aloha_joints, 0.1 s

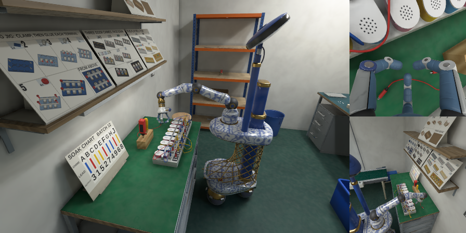R joints -8 61 -3 50 27 79 -40, 635 172 56, -19 39 -90, 79 61 10, 25, tips 0 -21 132, 18 10 132, -18 10 133. Torso joints 474. Base. Camera 176 1577 837, 22 -87 -43, -97 -24 0
[-0.141, 1.064, -0.055, 0.878, 0.477, 1.381, -0.699, 0.18, 0.000, -0.021, 0.132, 0.018, 0.010, 0.132, -0.018, 0.010, 0.133, 0.474, 0.000, 0.000, 0.000]

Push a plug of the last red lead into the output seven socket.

[-0.210, 1.032, -0.152, 0.904, 0.460, 1.351, -0.374, 0.18, 0.000, -0.021, 0.132, 0.017, 0.010, 0.132, -0.019, 0.011, 0.133, 0.474, 0.000, 0.000, 0.000]
